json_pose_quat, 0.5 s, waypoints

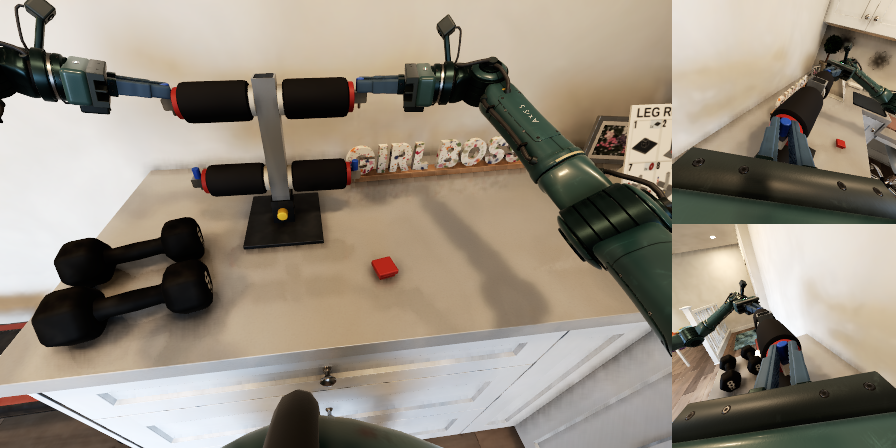R 664 -130 311, 28 96 -5, 96 -28 2, 14. L 664 230 312, 40 -88 -26, -91 -42 -1, 14. Base. Head -7 40. Camera 114 -10 441, 76 -9 -64, -12 -99 0
{"right": {"position": [0.664, -0.130, 0.311], "rotation": [0.408, -0.577, -0.437, -0.556], "gripper": 0.014}, "left": {"position": [0.664, 0.230, 0.312], "rotation": [0.326, 0.666, -0.432, 0.514], "gripper": 0.014}, "base": [0.000, 0.000, 0.000], "head": [-0.120, 0.699]}

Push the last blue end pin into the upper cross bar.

{"right": {"position": [0.663, -0.133, 0.311], "gripper": 0.031}, "left": {"position": [0.663, 0.231, 0.312], "rotation": [0.325, 0.666, -0.434, 0.513], "gripper": 0.031}}
